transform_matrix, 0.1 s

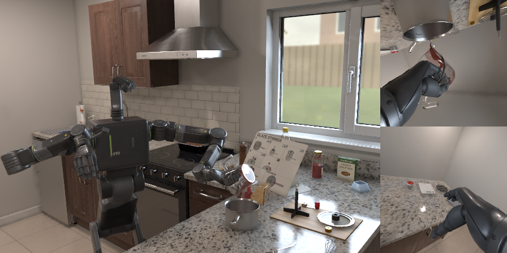R 479 -239 304, 44 16 -88, 86 -37 36, 96, tips 15 -12 123, 21 106 124, 4 106 125, -13 107 122, -28 104 102. L 551 376 243, 60 43 68, -78 15 60, 0, tips 15 -43 123, 21 -60 124, 4 -56 125, -13 -58 120, -27 -61 109. Base. Camera 1817 -511 744, -87 45 -19, 46 89 -3
right matrix: 0.268 0.858 0.438 0.479 0.915 -0.369 0.163 -0.239 0.301 0.357 -0.884 0.304; gripper: 0.096; thumb: 0.015 -0.012 0.123; index: 0.021 0.106 0.124; middle: 0.004 0.106 0.125; ring: -0.013 0.107 0.122; little: -0.028 0.104 0.102
left matrix: -0.153 -0.785 0.600 0.551 0.892 0.152 0.426 0.376 -0.426 0.601 0.677 0.243; gripper: 0.000; thumb: 0.015 -0.043 0.123; index: 0.021 -0.060 0.124; middle: 0.004 -0.056 0.125; ring: -0.013 -0.058 0.120; little: -0.027 -0.061 0.109
base: 0.000 0.000 0.000

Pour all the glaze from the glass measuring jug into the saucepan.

right matrix: 0.268 0.858 0.438 0.479 0.915 -0.368 0.162 -0.239 0.301 0.357 -0.884 0.304
left matrix: -0.150 -0.789 0.595 0.551 0.890 0.154 0.428 0.376 -0.430 0.594 0.680 0.244; thumb: 0.015 -0.071 0.108; index: 0.020 -0.051 0.121; middle: 0.005 -0.046 0.120; ring: -0.013 -0.056 0.119; little: -0.029 -0.058 0.108
